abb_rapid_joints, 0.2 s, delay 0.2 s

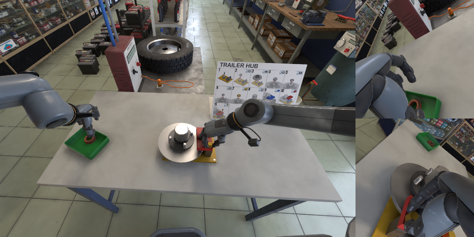R joints 64 84 -89 112 -58 34 119, 436 -146 966, 0 1 -100, 21 98 1, 11, tips 17 32 124, 25 60 125, 6 60 125, -14 43 56. L joints 111 101 -122 124 -119 49 -109, 489 304 1037, 1 0 -100, -97 -26 -1, 29, tips 18 -16 108, 27 -78 109, 6 -44 75, -13 -40 66. Torso joints 729. Head -2 49. Camera 127 -3 1481, 66 -2 -75, -4 -100 0
T_ROB_R: MoveAbsJ [63.6,84.0,-89.1,112.4,-58.3,34.1,118.7], vmax, fine, tool0;
T_ROB_R: g_MoveTo 11.4;
T_ROB_R: Set_thumb [16.6,32.1,123.6];
T_ROB_R: Set_index [24.6,59.8,125.4];
T_ROB_R: Set_middle [5.6,60.1,124.8];
T_ROB_R: Set_ring [-13.5,42.7,56.4];
T_ROB_L: MoveAbsJ [110.5,101.2,-122.2,123.9,-119.2,49.4,-108.7], vmax, fine, tool0;
T_ROB_L: g_MoveTo 28.8;
T_ROB_L: Set_thumb [17.7,-15.5,107.6];
T_ROB_L: Set_index [26.8,-77.9,109.2];
T_ROB_L: Set_middle [5.6,-43.8,75.0];
T_ROB_L: Set_ring [-13.1,-40.1,66.2];
Set_torso [728.5];
Set_head [-2.1,48.8];

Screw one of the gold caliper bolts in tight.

T_ROB_R: MoveAbsJ [64.1,84.5,-89.7,113.2,-59.6,32.8,121.4], vmax, fine, tool0;
T_ROB_R: g_MoveTo 18.5;
T_ROB_R: Set_thumb [15.8,28.0,123.8];
T_ROB_R: Set_index [24.8,63.7,125.5];
T_ROB_R: Set_middle [5.6,64.5,124.9];
T_ROB_R: Set_ring [-13.3,42.8,56.5];
T_ROB_L: MoveAbsJ [110.5,101.2,-122.2,124.0,-119.3,49.4,-108.6], vmax, fine, tool0;
T_ROB_L: g_MoveTo 29.0;
T_ROB_L: Set_thumb [17.5,-14.9,108.0];
T_ROB_L: Set_index [27.0,-78.2,109.2];
T_ROB_L: Set_middle [5.6,-43.8,75.1];
T_ROB_L: Set_ring [-13.3,-40.1,66.3];
